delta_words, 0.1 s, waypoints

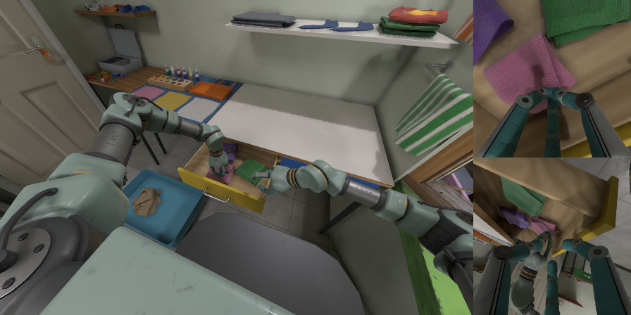R 94 540 361, -59 69 41, -57 0 -82, 37, tips 0 -26 147, 24 13 147, -23 14 147. L -78 646 468, 7 100 -3, 91 -7 -41, 0, tips 0 7 146, 4 -3 148, -6 -2 147. Base. Head 22 48. Camera 1321, 0 75 67, 100 0 0

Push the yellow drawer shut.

R right 0 tipaway 0 open 1t500499500i500500500m499501500 L right 2 up 12 tipaway 0 open 24t500481488i474516478m525513480 B499500500 E499500
